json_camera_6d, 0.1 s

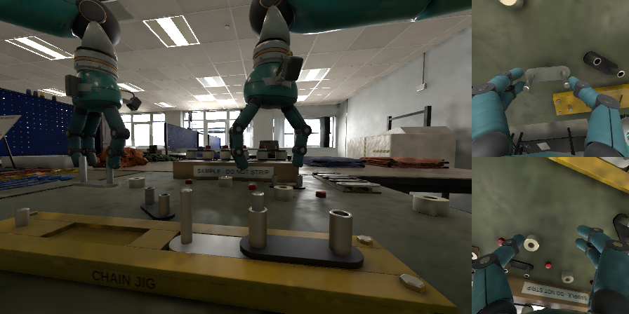R 58 3 280, 0 100 4, -98 1 -21, 82, tips 0 -51 145, 12 49 147, -12 49 146. L -245 4 302, -1 100 6, 92 3 -38, 68, tips 0 37 146, 12 -50 147, -12 -48 146. Base. Camera 101, 0 -100 -5
{"right": {"position": [0.058, 0.003, 0.280], "rotation": [0.206, 0.044, -0.978, -0.979, 0.009, -0.206], "gripper": 0.082, "thumb": [0.000, -0.051, 0.145], "index": [0.012, 0.049, 0.147], "middle": [-0.012, 0.049, 0.146]}, "left": {"position": [-0.245, 0.004, 0.302], "rotation": [0.384, -0.050, 0.922, 0.923, 0.028, -0.383], "gripper": 0.068, "thumb": [0.000, 0.037, 0.146], "index": [0.012, -0.050, 0.147], "middle": [-0.012, -0.048, 0.146]}, "base": [0.000, 0.000, 0.000]}

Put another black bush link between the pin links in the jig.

{"right": {"position": [0.087, 0.009, 0.336], "rotation": [0.053, 0.054, -0.997, -0.999, 0.003, -0.053], "gripper": 0.082, "thumb": [0.000, -0.050, 0.145], "index": [0.012, 0.050, 0.147], "middle": [-0.012, 0.049, 0.147]}, "left": {"position": [-0.203, 0.006, 0.253], "rotation": [0.367, -0.050, 0.929, 0.930, 0.027, -0.366], "gripper": 0.053, "thumb": [0.000, 0.026, 0.144], "index": [0.012, -0.050, 0.147], "middle": [-0.012, -0.034, 0.146]}, "base": [0.000, 0.000, 0.000]}
